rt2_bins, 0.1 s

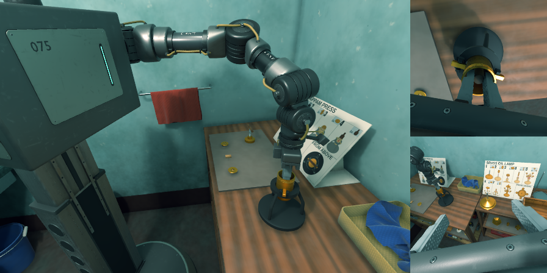R 487 -465 527, 62 63 -47, 74 -67 7, 110. L 606 174 164, 0 0 -100, 1 -100 0, 16. Base. Camera 533 -343 586, -30 83 -48, 95 30 -8

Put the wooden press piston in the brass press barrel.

0 128 128 128 128 128 128 0 128 128 128 128 128 128 255 128 128 128
